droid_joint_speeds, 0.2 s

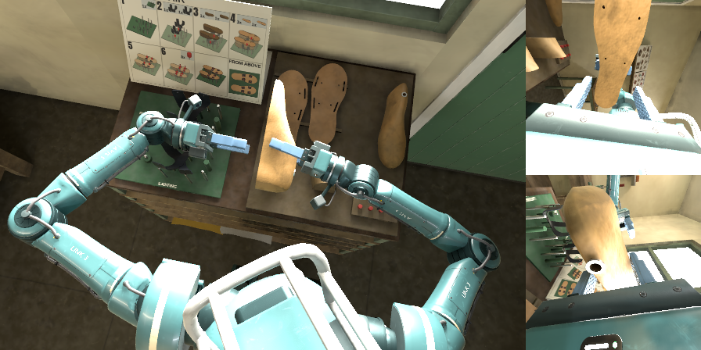R joints 56 35 -68 116 -88 12 -125, 421 90 1132, 20 98 3, -15 1 99, 56. L joints 74 73 -86 107 -2 57 -23, 408 163 1132, -1 -100 -1, -21 0 98, 74. Torso joints 438. Base. Camera 137 66 1951, 25 5 -97, 19 -98 0

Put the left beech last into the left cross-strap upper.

[0.00, 0.00, 0.00, 0.00, 0.00, 0.00, -0.01, 0.58, -0.12, -0.12, 0.04, 0.16, 0.08, -0.35, -0.18, 0.33, 0.000, 0.000, 0.000, 0.00]
